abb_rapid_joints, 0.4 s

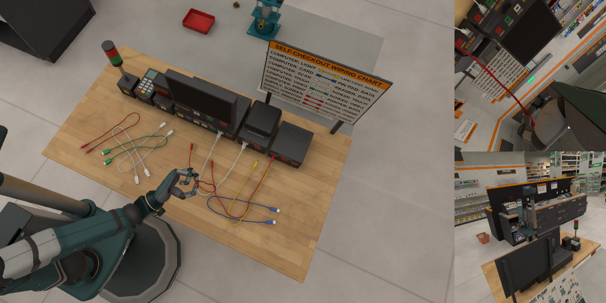R joints -58 -7 139 -55 -84, 357 423 1219, 92 36 12, -38 90 22, 1, tips 21 34 106, 19 54 108, 6 45 62. Torso joints 570. Base. Camera 531 265 2088, -15 31 -94, 90 43 0
MoveAbsJ [-58.4,-7.1,138.9,-54.8,-83.8], vmax, fine, tool0;
g_MoveTo 0.6;
Set_thumb [21.2,33.7,106.5];
Set_index [19.1,53.6,107.8];
Set_middle [6.5,45.1,62.2];
Set_torso [569.6];
Set_base [0.0,0.0,0.0];

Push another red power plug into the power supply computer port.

MoveAbsJ [-55.7,-3.8,143.6,-63.0,-82.1], vmax, fine, tool0;
g_MoveTo 0.0;
Set_thumb [19.8,47.7,98.5];
Set_index [22.3,37.7,96.6];
Set_middle [6.5,45.2,62.1];
Set_base [0.1,0.0,0.0];
